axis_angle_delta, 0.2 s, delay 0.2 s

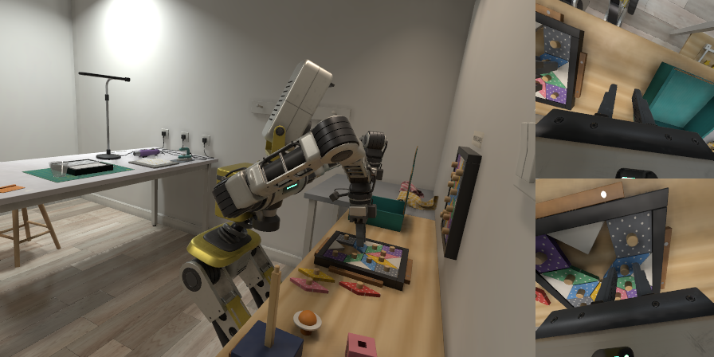R 334 67 837, 17 1 -98, -7 100 0, 28. L 293 250 922, 0 0 -100, -16 99 0, 28. Base. Camera 486 -866 1214, -46 86 -23, 87 49 9

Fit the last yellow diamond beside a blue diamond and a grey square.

right position: -0.6 -2.2 2.0; rotation: 0.22 0.87 -0.45 1.1
left position: 0.0 0.0 0.0
